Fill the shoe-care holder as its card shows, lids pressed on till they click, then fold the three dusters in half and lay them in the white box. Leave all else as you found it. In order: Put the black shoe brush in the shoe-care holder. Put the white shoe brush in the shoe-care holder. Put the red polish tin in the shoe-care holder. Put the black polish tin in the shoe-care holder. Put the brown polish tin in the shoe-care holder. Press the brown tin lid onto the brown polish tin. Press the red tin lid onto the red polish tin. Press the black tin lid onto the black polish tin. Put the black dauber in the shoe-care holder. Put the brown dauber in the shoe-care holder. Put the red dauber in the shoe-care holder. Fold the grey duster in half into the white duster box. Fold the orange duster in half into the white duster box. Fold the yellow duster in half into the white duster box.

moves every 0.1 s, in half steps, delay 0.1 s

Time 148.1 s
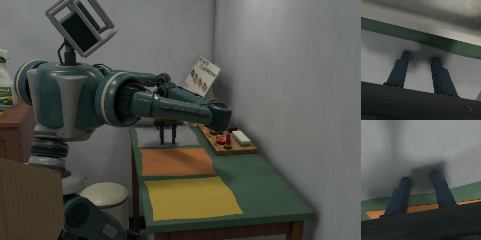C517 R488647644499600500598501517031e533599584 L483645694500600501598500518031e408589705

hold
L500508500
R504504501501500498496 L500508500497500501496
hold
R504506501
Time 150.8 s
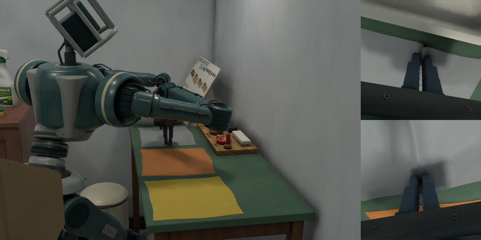C517 R489647644500600500598500518007e533599584 L483645694500600500598500518008e408589705

R500502500
hold
L500502500
R500502500500500500495 L500502500500500500495
hold
hold
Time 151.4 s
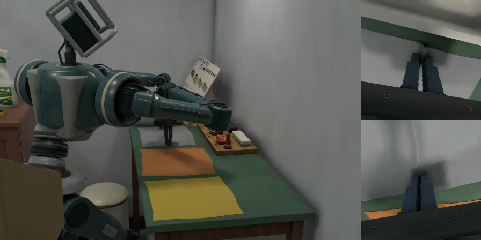C517 R489647644500600500598500518002e533599584 L483645694501600500598499518004e408589705

hold
hold
hold
L500502500500500500490
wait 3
R500492500 L500492500
R501482498 L500484500
R500472500 L499472502
R500466500 L499464502
R500462500 L502460501
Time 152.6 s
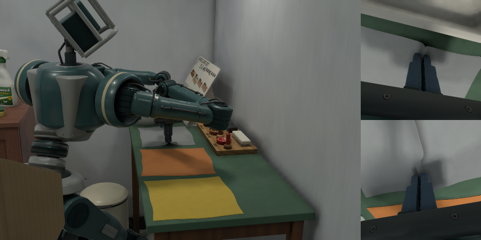C517 R489643644500600501598500518002e533598584 L483642694500600500598500518002e408587705

R500462500 L502462501
R500464500 L500464500
R500462500 L500462500
R500462500 L500462500
R500462500e502468505 L500462500
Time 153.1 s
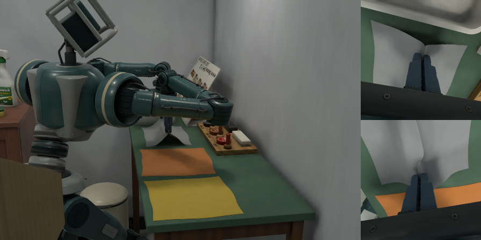C517 R489633644500600500598500517002e533594586 L483632694501600500598499518002e408582705

R498462499e503462503 L500462500
R501462498e501464503 L500462500
R501462498e502464501 L502462501
R500462500e500462500 L501462503e501490496
R500462500e499468502 L499462502e501480496
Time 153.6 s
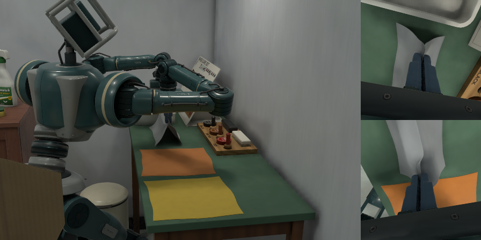C517 R489623644500600500598500518002e534585586 L483622694501600500598499517002e408577704

R500462500e500470500 L500462500
R500462500e498462499 L500462500
R498466499498500499500e497466501 L500464500
R498472499 L500472500
R501480498 L500480500
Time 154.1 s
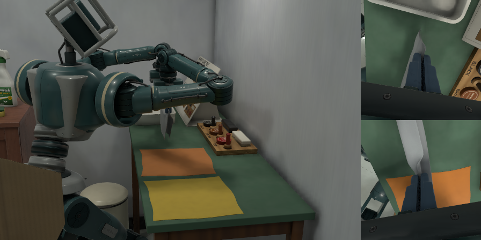C517 R489613644500600500598500518002e533576587 L483612694501600500598500517002e409572703

R503488499 L500490500
R500496500
hold
hold
hold
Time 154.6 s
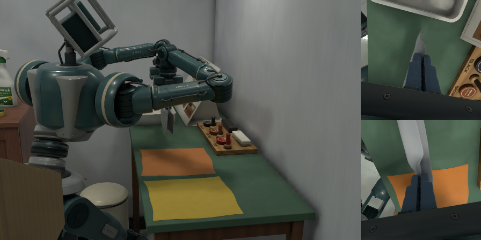C517 R489610644500600500598500518002e533575587 L483609694500600500598500517002e409570702

hold
hold
hold
hold
hold
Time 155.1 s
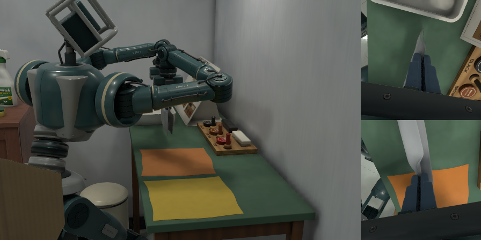C517 R489610644500600500598500518002e533575587 L483609694500600500598500517002e409570702

hold
hold
hold
hold
hold
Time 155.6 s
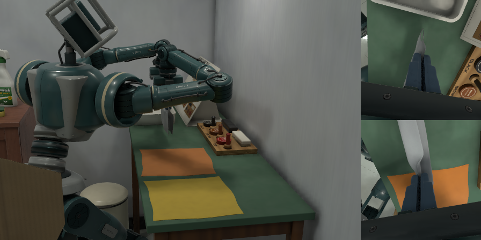C517 R489610644500600500598500518002e533575587 L483609694500600500598500517002e409570702

hold
hold
hold
R487500500 L487498501
R473498498 L472498500
